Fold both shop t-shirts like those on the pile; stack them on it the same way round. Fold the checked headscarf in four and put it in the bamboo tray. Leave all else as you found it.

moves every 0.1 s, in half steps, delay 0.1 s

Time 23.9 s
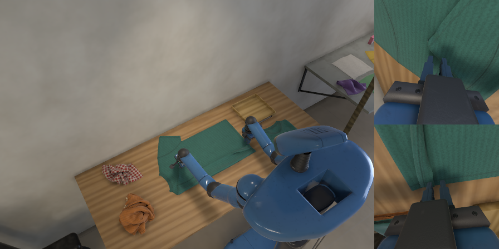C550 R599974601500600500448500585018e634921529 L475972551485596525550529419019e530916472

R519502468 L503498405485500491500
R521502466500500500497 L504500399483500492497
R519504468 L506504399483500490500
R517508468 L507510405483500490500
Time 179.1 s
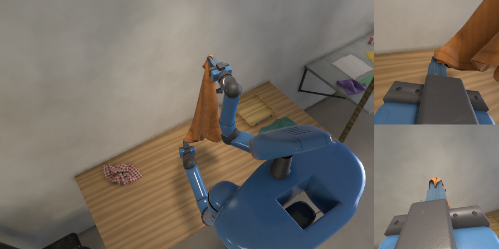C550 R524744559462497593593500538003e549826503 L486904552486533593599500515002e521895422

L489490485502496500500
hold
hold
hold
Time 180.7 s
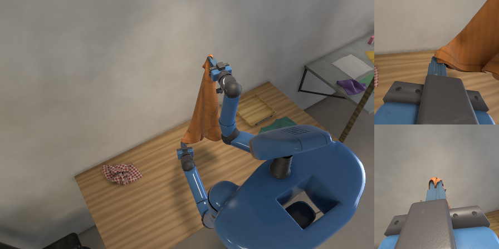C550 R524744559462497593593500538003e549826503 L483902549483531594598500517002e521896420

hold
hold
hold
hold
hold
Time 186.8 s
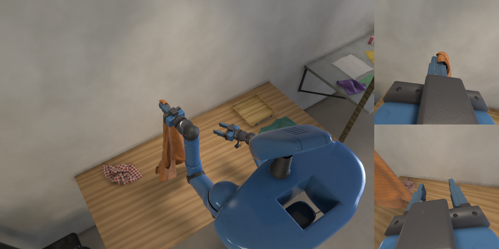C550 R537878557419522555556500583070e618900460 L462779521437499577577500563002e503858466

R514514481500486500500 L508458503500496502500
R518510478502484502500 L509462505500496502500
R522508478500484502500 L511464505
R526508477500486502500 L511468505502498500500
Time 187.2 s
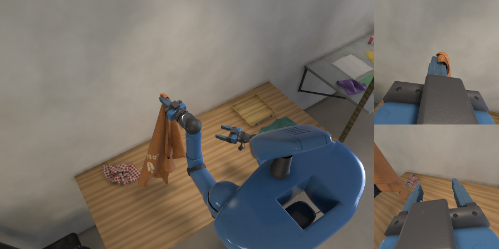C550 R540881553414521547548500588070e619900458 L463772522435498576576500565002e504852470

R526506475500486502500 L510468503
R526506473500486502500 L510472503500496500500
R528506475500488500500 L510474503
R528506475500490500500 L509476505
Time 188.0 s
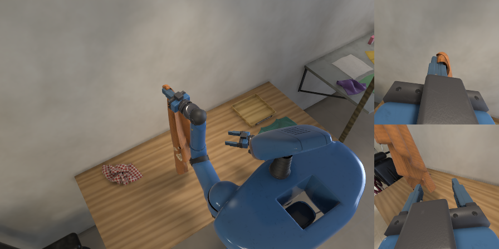C550 R552884543407519530531500595070e622900452 L467760524432497574574499568002e508842476

R526502477500492500500 L506484503502498500500
R524502478500490502500 L508484503
R524500478500492502500 L508488503500498500500
R524500480500492500500 L508488503
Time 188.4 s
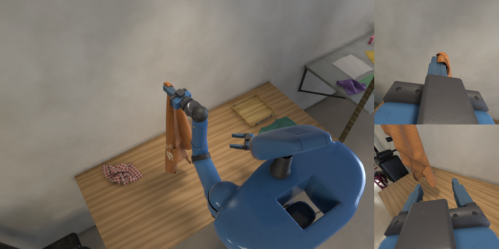C550 R558884538405518524524500597070e623900449 L469757525432497573573500568002e510839478

R524500480500492500500 L506488501
R524500480500494500500 L506488501
R522500482500494502500 L506492503500498500500
R513500489 L504494502
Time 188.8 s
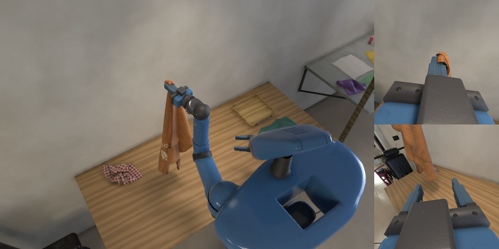C550 R563884533403518519519500598070e623900447 L470755526431497573573500569002e512836479

R504500496500498500500
hold
hold
hold
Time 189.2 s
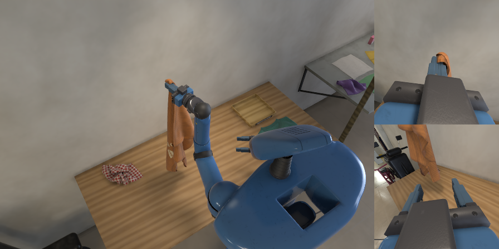C550 R565884532403517517517500598070e623900446 L471754526431497572572500569002e512836479

hold
hold
hold
hold
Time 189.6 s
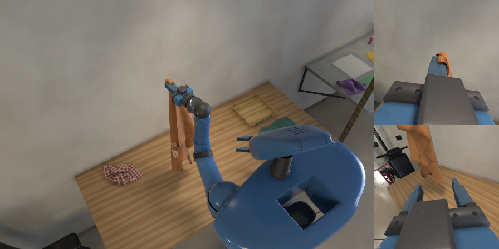C550 R565884532403518517517500598070e623900446 L471754526431497572572500569002e512836479

hold
hold
hold
hold
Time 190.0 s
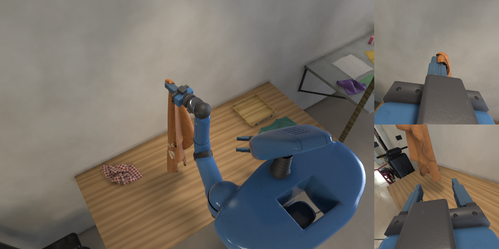C550 R565884532403518517517500598070e623900446 L471754526431497572572500569002e512836479

hold
hold
hold
hold
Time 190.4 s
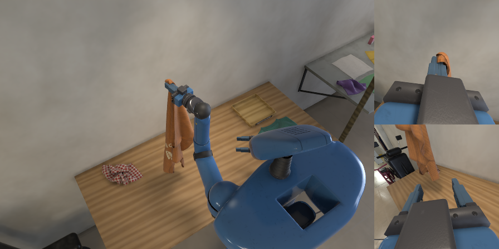C550 R565884532403517517517500598070e623900446 L471754526431497572572500569002e512836479

hold
hold
hold
hold
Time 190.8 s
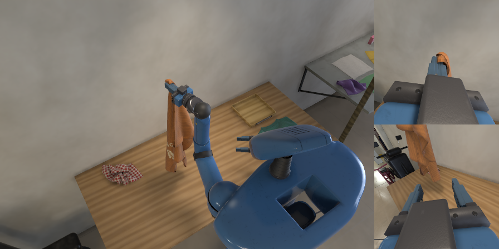C550 R565884532403518517517500598070e623900446 L471754526431497572572500569002e512836479

hold
hold
hold
hold
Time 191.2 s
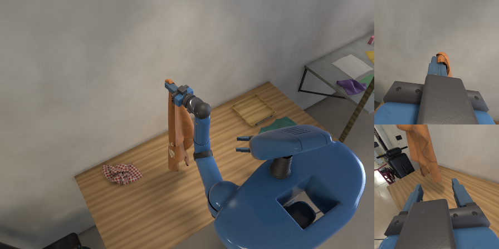C550 R565884532403517517517500598070e623900446 L471754526431497572572500569002e512836479

hold
hold
hold
hold
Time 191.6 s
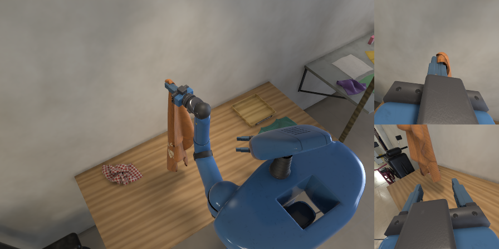C550 R565884532403518517517500598070e623900446 L471754526431497572572500569002e512836479

hold
hold
hold
hold
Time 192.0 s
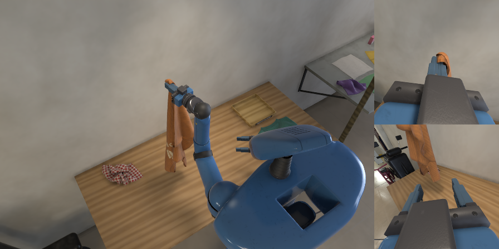C550 R565884532403517517517500598070e623900446 L471754526431497572572500569002e512836479

hold
hold
hold
hold
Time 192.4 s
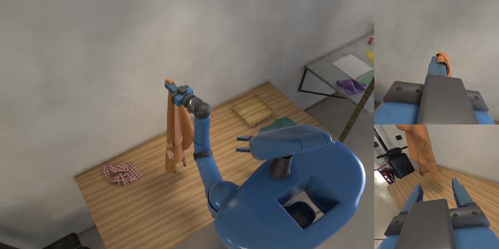C550 R565884532403518517517500598070e623900446 L471754526431497572572500569002e512836479

hold
hold
hold
hold
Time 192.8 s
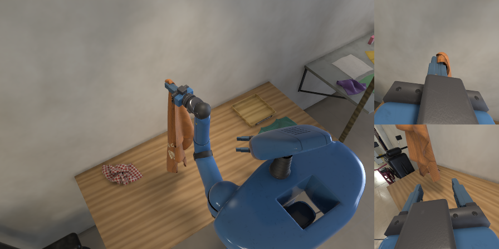C550 R565884532403518517517500598070e623900446 L471754526431497572572500569002e512836479

hold
hold
hold
hold
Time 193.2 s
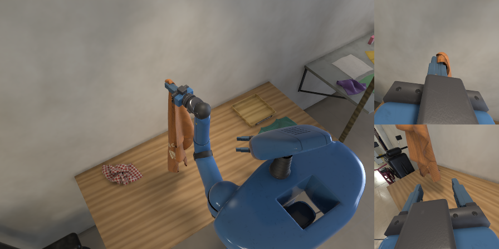C550 R565884532403517517517500598070e623900446 L471754526431497572572500569002e512836479

hold
hold
hold
hold
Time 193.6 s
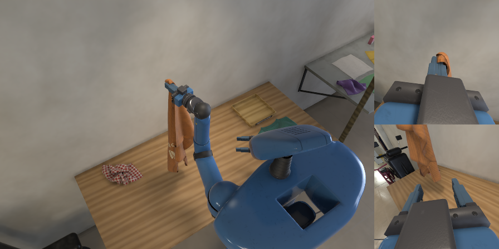C550 R565884532403517517517500598070e623900446 L471754526431497572572500569002e512836479

hold
hold
hold
hold
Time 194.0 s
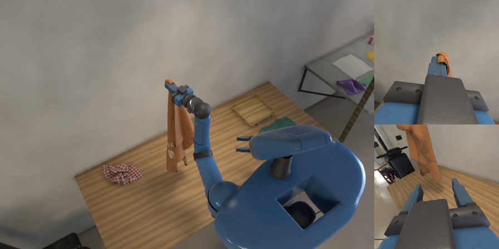C550 R565884532403518517517500598070e623900446 L471754526431497572572500569002e512836479

hold
hold
hold
hold
hold
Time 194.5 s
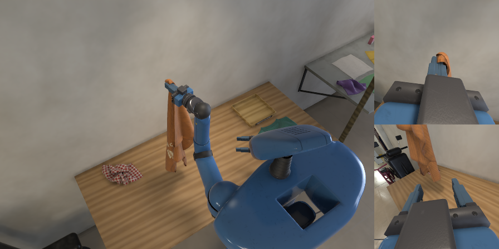C550 R565884532403517517517500598070e623900446 L471754526431497572572500569002e512836479

hold
hold
hold
hold
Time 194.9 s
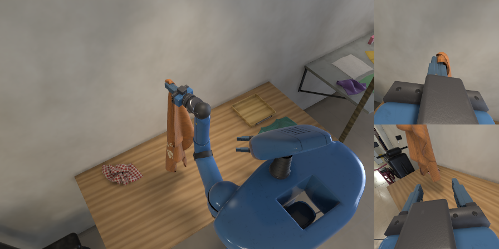C550 R565884532403517517517500598070e623900446 L471754526431497572572500569002e512836479

hold
hold
hold
R494494497 L500500500502496500500
R485488495 L498500500502492500500
